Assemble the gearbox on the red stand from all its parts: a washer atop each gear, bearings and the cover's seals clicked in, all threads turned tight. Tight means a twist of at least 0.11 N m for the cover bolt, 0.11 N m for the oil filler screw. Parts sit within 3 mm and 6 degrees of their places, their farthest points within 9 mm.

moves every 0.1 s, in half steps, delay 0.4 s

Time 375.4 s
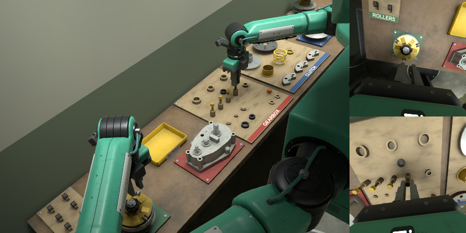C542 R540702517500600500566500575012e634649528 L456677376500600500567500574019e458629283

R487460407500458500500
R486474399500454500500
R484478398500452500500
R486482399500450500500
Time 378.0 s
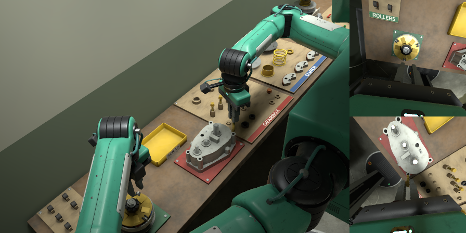C542 R528684446500600500460500591012e584641520 L456677376500600500567500574019e458629283

R503510499
R503506499
hold
hold
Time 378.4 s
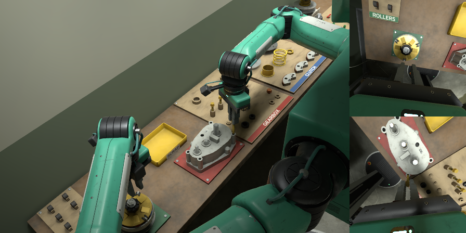C542 R528687446500600500460500592012e585642520 L456677376500600500567500574019e458629283

R503516499
R503532499
R503542499
R502542501
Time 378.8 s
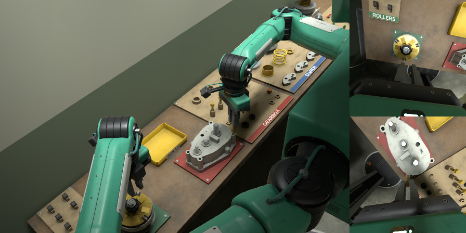C542 R528689446500600500460500591012e585643520 L456677376500600500567500574019e458629283

R502536501
R503528499500508500500
R503514499500548500500
R503504499500592500500
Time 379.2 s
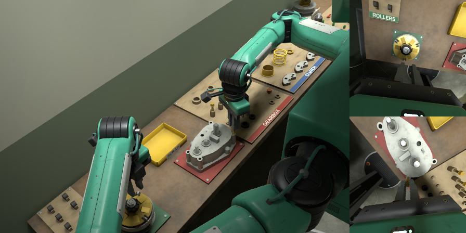C542 R528694446500600500460500591012e585647520 L456677376500600500567500574019e458629283

R503504499500616500500
R503504499500622500500
R503504499500624500500
R503502499500624500500
